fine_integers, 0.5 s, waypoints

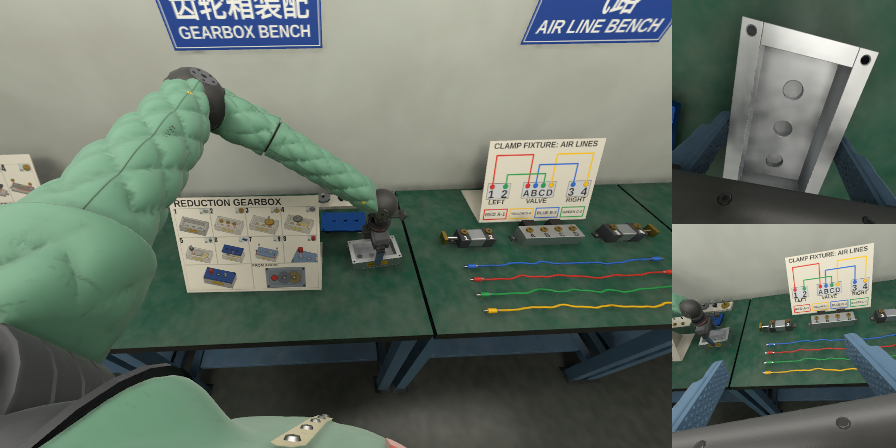R 421 -583 1372, 77 40 -50, 46 -89 1, 110. L 701 49 861, 0 1 -100, -91 -42 -1, 94. Base. Head 16 47. Camera 137 17 1585, 65 19 -74, 28 -96 0
42072,-58298,137209,-24626,-6065,-14276,11000,70096,4919,86102,-26433,16805,71,9379,0,0,0,2792,8204

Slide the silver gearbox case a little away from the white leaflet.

42068,-58302,137211,-24624,-6080,-14294,11000,70042,4570,86165,-26450,16843,6,10781,9,-5,0,2782,8202
